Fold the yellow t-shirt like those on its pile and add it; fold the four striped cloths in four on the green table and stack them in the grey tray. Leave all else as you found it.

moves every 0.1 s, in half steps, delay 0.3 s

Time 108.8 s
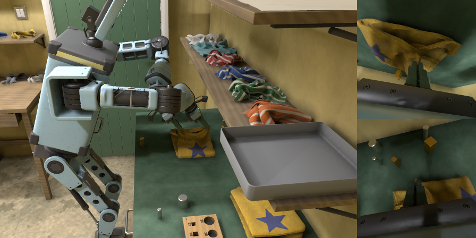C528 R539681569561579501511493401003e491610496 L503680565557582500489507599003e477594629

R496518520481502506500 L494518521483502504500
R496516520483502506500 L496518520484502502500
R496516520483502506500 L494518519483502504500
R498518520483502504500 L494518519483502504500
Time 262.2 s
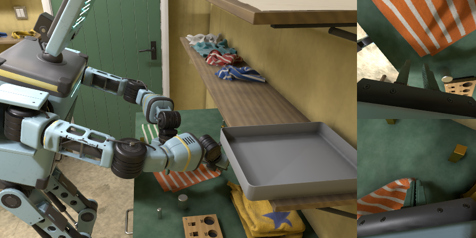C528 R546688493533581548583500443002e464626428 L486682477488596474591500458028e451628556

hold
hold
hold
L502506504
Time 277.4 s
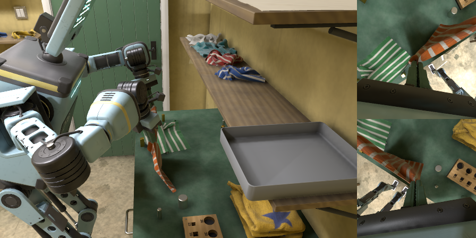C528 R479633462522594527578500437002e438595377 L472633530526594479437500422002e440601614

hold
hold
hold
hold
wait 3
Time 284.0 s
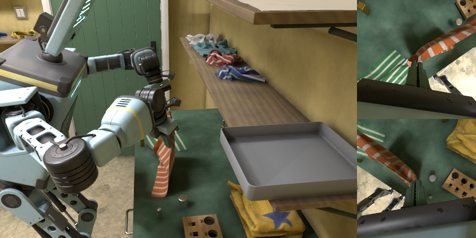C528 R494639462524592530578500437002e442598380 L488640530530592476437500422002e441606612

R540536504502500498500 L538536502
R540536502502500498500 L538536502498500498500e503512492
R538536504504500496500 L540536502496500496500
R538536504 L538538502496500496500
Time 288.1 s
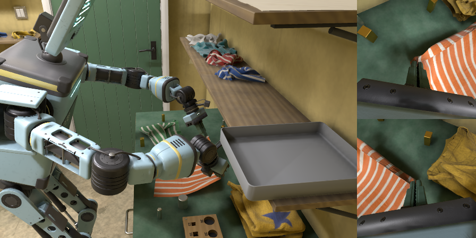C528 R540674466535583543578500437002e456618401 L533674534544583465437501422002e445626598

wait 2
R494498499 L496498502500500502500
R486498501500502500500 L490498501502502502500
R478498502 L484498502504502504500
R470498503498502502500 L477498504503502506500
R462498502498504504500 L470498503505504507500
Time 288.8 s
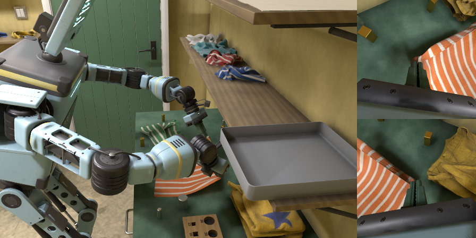C528 R539674466535583543578500437002e456618401 L532674534543583465437500422002e445625598

R453498503496504504500 L465500504507504509500
R452500501496502504500 L461500504507504509500
R452502501498502504500e488488477 L462500502507504509500
R452506501498502504500 L462504502507502509500
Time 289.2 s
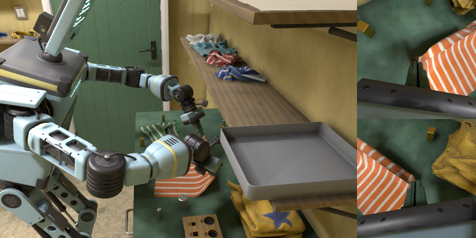C528 R533673467535584541576500435002e454617396 L527673535539586467436500423002e444624600

R454508501498504504500 L460506500507502509500
R454510501496504504500 L460506500507504509500e497490510
R454514501496502504500 L458512502507504511500
R454514501498502504500 L458512502509504509500
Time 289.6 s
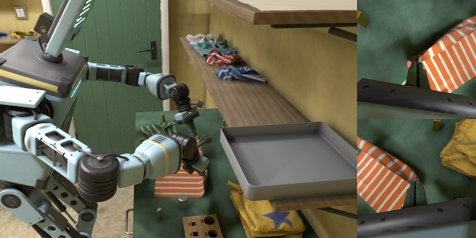C528 R522674467534586538575500434002e451615391 L519674536533590471434500425002e443624603

R454516499498502504500 L460512500509504509500
R456518499498502504500 L462514500509502509500
R458520502498504504500 L462518500507502509500
R458522502 L464520500507504509500
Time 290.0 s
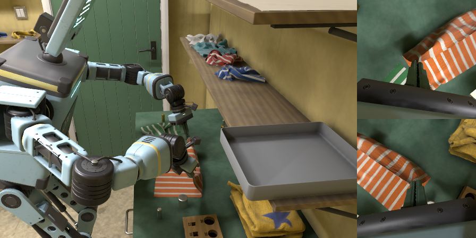C528 R512677467533588535573500432002e448615388 L510676536526593476432500427002e442623605

R458524502498502502500 L464520500509504509500
R460526500498502502500 L462522498509502509500
R460526498498502502500e491504493 L462522498507502509500
R460524500 L462520500505502507500
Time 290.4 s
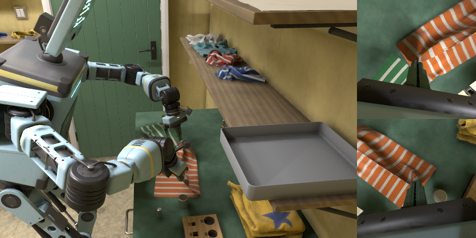C528 R503681467532589533572500430002e446617385 L501680536519596481430500428002e442623606

R460522502500500502500 L464520500505500507500
R464524500 L466520500505500507500
R472518499500500502500 L474514499504500504500
R478514500 L480510500
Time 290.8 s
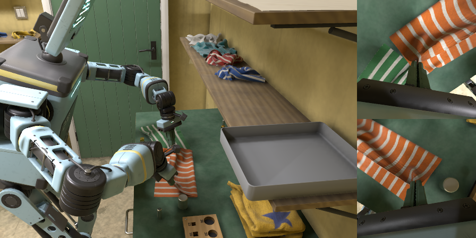C528 R494686467532590531571499429002e443618383 L493684535513598486429500429002e441624606

R486510499 L486508501502500502500
R492504499 L492504501
hold
hold
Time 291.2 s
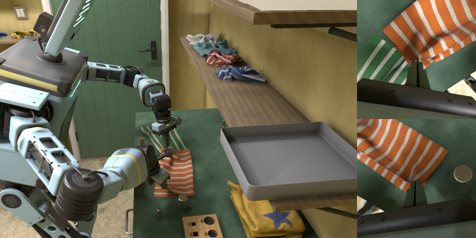C528 R487691467531590531571500429002e441621382 L487688535510599489429499429002e441626606

hold
R500502502498500500500 L498502500
R496504502 L496504500
R492508499 L492508499
R490512499 L490508499
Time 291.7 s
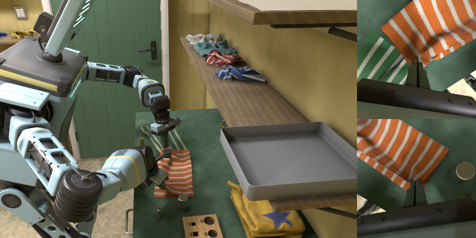C528 R486691467530590531571500429002e441621382 L486688536510599490429499429002e440626607

R488514499500500502500 L486510501
R486514499 L484512500
R488514499 L486512499502500500500
R488512499 L490510499
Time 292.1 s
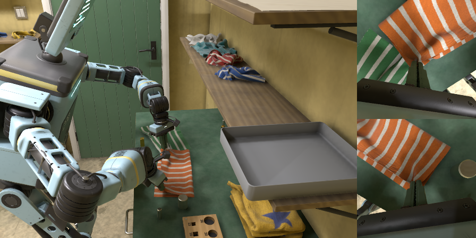C528 R485693467531590530571500429002e441622382 L484690535510599490429499429002e440627607

R492510499 L492506499
R494506499 L492506501
hold
R498502500
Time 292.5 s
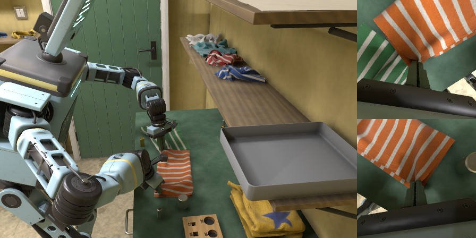C528 R482696467530591530571500429002e440623381 L482692535510599490429500429002e439628607

R500502500498500500500
hold
hold
R500500500500500500508 L500500500500500498508
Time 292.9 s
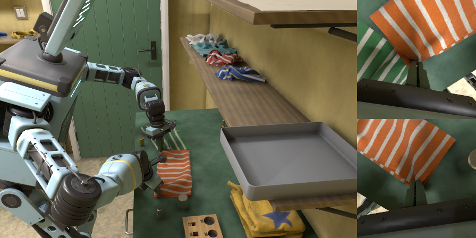C528 R481697467530591530571500429002e440624381 L481693535510599490429500429002e439629608

hold
L500500500
hold
hold
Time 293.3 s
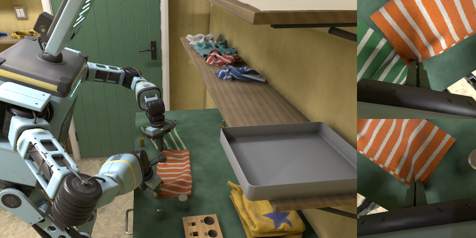C528 R481697467530591529571499429007e440624382 L481693535510599490429500429010e439629608

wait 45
R500500500500500500510 L500500500500500500510
hold
hold
hold
hold
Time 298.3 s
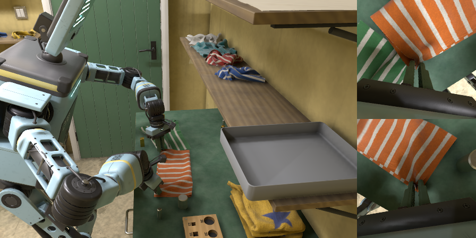C528 R481697467530591529571499429017e440624382 L481693535510599491429501429010e439629608

hold
hold
hold
R500500500500500500506 L500500500500500500506
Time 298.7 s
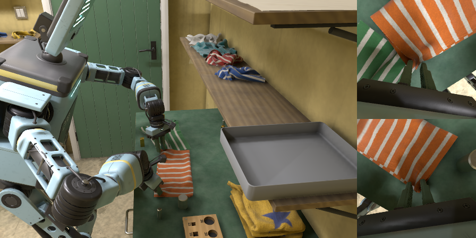C528 R481697467530591529571499429020e440624382 L481693535510599491429501429020e439629608

hold
hold
hold
hold
hold
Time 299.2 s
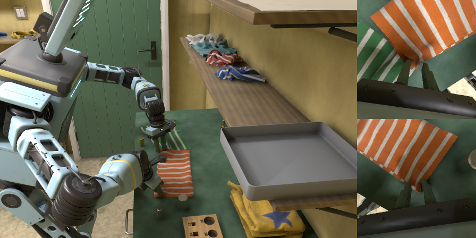C528 R481697467530591529571499429026e440624382 L481693535510599491429501429026e439629608

R500490500 L500490500
R500480500500500500503e504484496 L500480500500500502503
R502470500502504500500 L502472500500496502503
R500466502502512498505 L502468498502490502500
R499460508502522496500 L507460493502482502500e513476491
R499460514504528496500 L509460487502476504500
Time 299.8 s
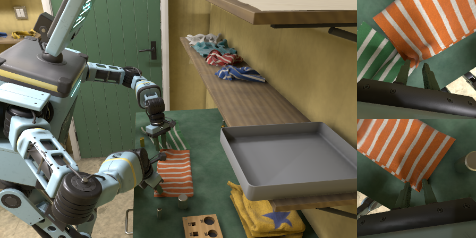C528 R481694467530591529570499429029e440622381 L481690535510599491430500429029e439628608

R497460524505532494500 L516464480502472504500
R495466532503532494504 L521470472502472502500
R492476533502528496500 L525478470502476502500
R493484531504522496500 L523486474502480502500
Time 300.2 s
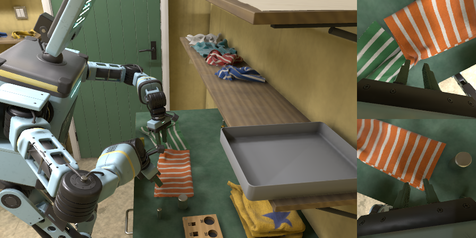C528 R481685469538589526557500418032e441621381 L482682533509599493441499419029e441624606

R493492525502516498500 L518494478502484502500
R494496521502512498500e517504526 L514498483502490500500
R497498512 L507500491500496500500
L502500498500498500500
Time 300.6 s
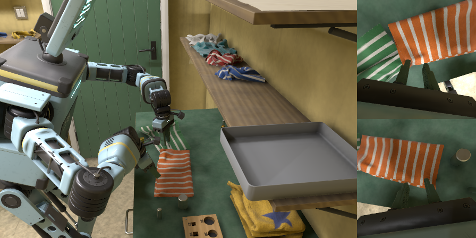C528 R480680476545587520540500408036e446624388 L487677527508600496456499410029e446622599

hold
R500500500
hold
R500500504 B500499500
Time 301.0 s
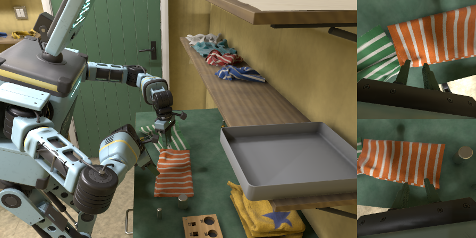C528 R479680478546587518536501407036e448625391 L489677526507600497460500409029e447621595

R499500506 B500497500
R499500508 B500496500
R499500510 B500494500
R498500516 B500492500
R496500518 B501491500
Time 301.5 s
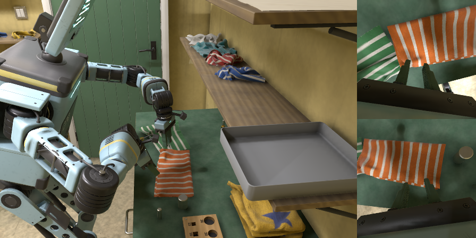C528 R479680478546587519536501407036e449625391 L489677525508600496460500409029e447621595

R496500520 B501489500
R497500524 B501488500
R497500526 B500487501
R495500526 B500486501
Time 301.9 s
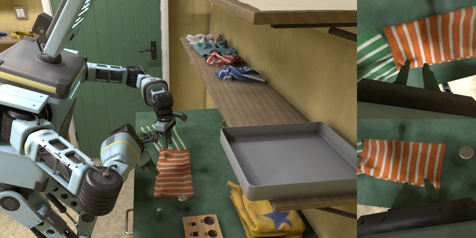C528 R479680478546587519536501407036e451626391 L489677522508600496460500409029e448621592

R495500530 L498500500 B501485500
R497500530 B501484500
R497502530 B501484500
R495500532e516502534 B500484500
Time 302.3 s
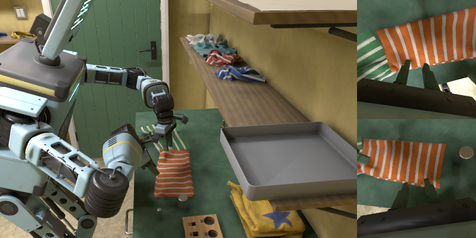C528 R479680479546587519536501407036e455628391 L490677516508600496460500408029e448621586

R495500532e516500536 B500484500
R495500532 B501484500
R497500530 B501485500
R497500528 B501486501
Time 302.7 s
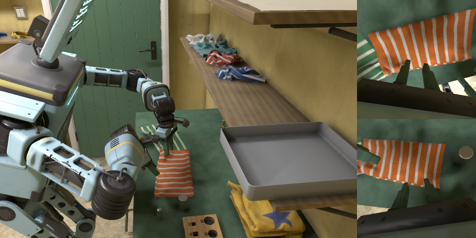C528 R479680478546587519536501407036e459629391 L491677509507600497460500409029e450621579

R495500528 L500500500 B500486501
R495500526 B500487500
R496500522 B500488500
R498500520 B501489500
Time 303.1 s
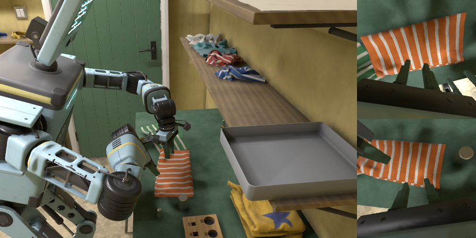C528 R479680478546587519536501407036e463630392 L492677502508600497460500408029e451622573

R498500518 B501491500
R498500516 B500493500
R497500514 B500494500
R497498510 B500496500
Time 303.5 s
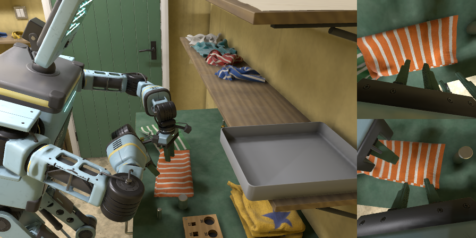C528 R479680478546587519536501407036e465632392 L493677497508600497460500408029e451622567

hold
hold
hold
hold
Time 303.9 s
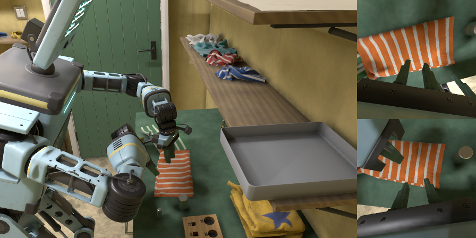C528 R479680478546587519536501407036e466632392 L493677495508600497460500408029e452622565

hold
R501502494500502500500 L507500493500496500500
R501504490502506502503 L513502487500492502500
R502506484502510502500 L522502480502490504500
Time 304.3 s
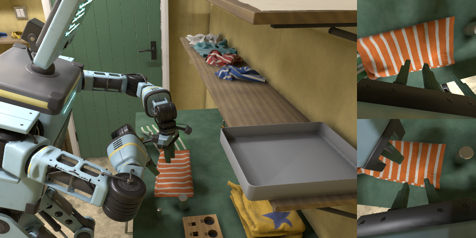C528 R479680479546587519536501407036e466632392 L493677495508600497460500408029e452622565

R502508480502514502500 L529504473502486504500
R505514476502518504500 L534508461501480506500
R505518472504522504500 L537514456503476506500
R505520472504522504500 L536518450503476506500
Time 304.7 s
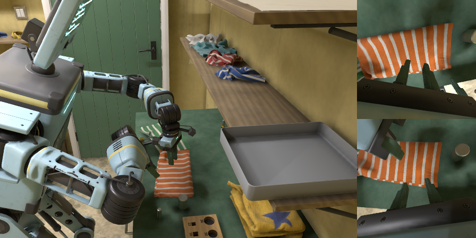C528 R479681476546587517531502405039e465633391 L497678492506600497466500406029e453622560

R505522474504522504500 L530522447502476504500
R504524478504520502500 L524526448502478502500
R504524482504516500500 L519532452500480500500
R503522488504514500500 L515532457500484498500
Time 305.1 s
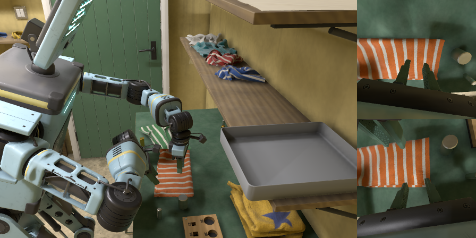C528 R480685470546588512516505401039e463636387 L504681482500600500483500401029e456622545

R503520490502512500500 L512528465500488498500
R503514494502508500500 L507522475500492500500
R502510496502504500500 L504516484500496500500
L501508492500498498500
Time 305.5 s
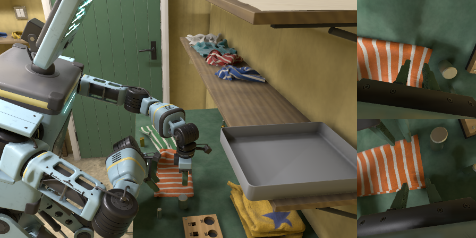C528 R481690467546588508503508400039e460640385 L508688471500600500497500400029e456624529

R500502500
L500500500
hold
hold
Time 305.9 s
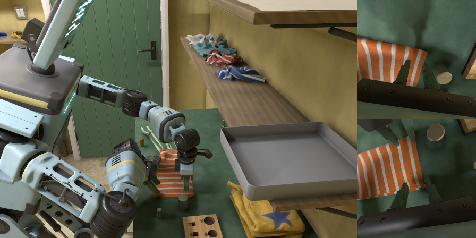C528 R482691466547588508500509400039e459641384 L509690468500600500500500400029e455626523

L502502498
R502502500 L502506498500500500503
R504506500 L502510496502500500500
R504510500 L504512496504500500504
R504510500 L509516495
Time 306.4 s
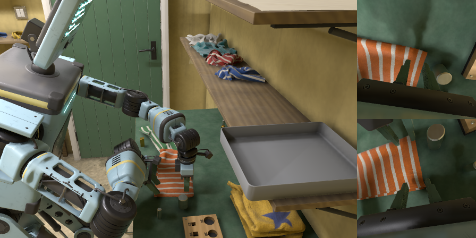C528 R482692466547588508500509400039e459641384 L509691468500600500500500400029e455626523

R506510501500500498500 L509518493504500500500
R506510501e502498502 L507516495
R504510500 L504512496504500500500
R502506500 L504510498
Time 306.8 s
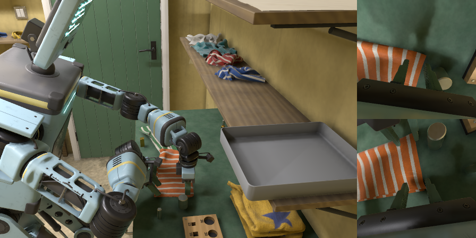C528 R483694466547588508500509400039e459642385 L511694467500600502500502400036e454626518

R502504500 L502508498502500500503
L502504500
R500502500
hold
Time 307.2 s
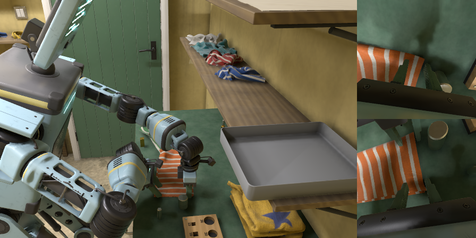C528 R483695466547588508500509400039e459642385 L511697467499600505500505400036e452626511

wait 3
L500502500
R500502500 L498504500
R502504500 L498506500
R502506500 L498506500
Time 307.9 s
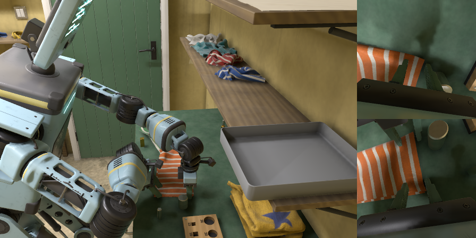C528 R484696466547588508500509400039e459642385 L512697466499600505500505400039e452626510

R502506500 L498506500
hold
R500504500 L500504502
R500506500 L500506502
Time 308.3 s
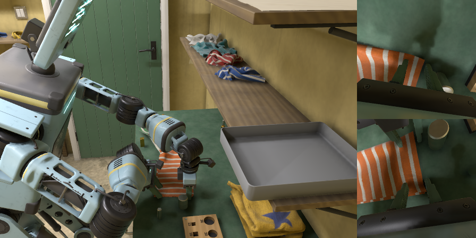C528 R484697466547588508500509400039e459642385 L511698466499600505500505400039e452627510

L498508502
R502502500 L498508502500500500500
hold
hold
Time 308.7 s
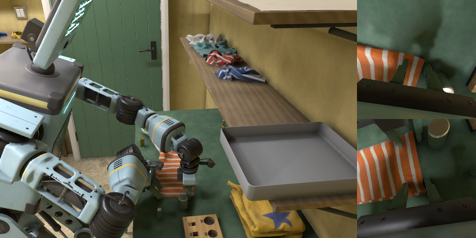C528 R484698466547588508500509400039e459643385 L511698466500600505500505400039e452627510

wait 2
R502502500
R502506502
R500506502
R500508500
R500506500
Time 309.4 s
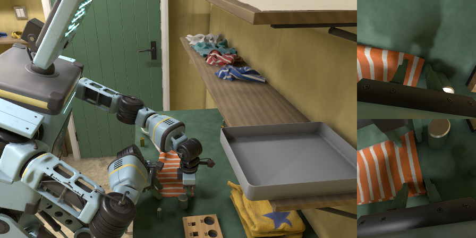C528 R484698466547588508500509400039e459643385 L511698466500600504500504400039e452627511

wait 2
R500506502500500502495 L498506502502500502495
R500506504 L500506504
R499504508502500500495 L499504508502500500495
R499504510
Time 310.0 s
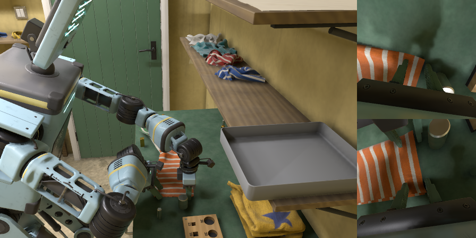C528 R484698466548588507500508400038e459643385 L511698466500600504500504400039e452627511

R501504512502500500494 L499504508502500500494
R501504512 L499506510
R499502508502500500495 L499506508500500502495
R499504508 L501504510
